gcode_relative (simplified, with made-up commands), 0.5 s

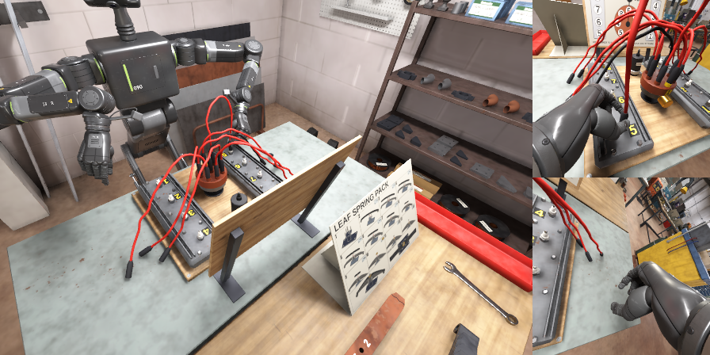R 467 -308 213, -9 -15 -99, 87 -50 0, 17, tips 15 24 125, 15 70 126, 6 43 74, -10 40 66, -22 39 60. L 438 167 114, 3 -68 -73, -100 0 -4, 4, tips 16 -34 123, 16 -61 125, 6 -45 63, -10 -43 55, -22 -42 51. Base. Camera 1198 -338 764, -53 50 -68, 66 75 5

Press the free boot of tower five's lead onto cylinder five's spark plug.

T1 G91 G1 X-0.5 Y0.2 Z0.3 A0.0 B0.0 C0.0 S17.6
T2 G91 G1 X-0.1 Y-0.1 Z-0.5 A0.0 B0.0 C0.0 S9.5
T2 M100 (thumb) -0.4 6.0 0.3
T2 M100 (index) -0.1 -4.9 0.6
T2 M100 (middle) 0.0 0.0 1.7
T2 M100 (ring) 0.1 0.6 1.1
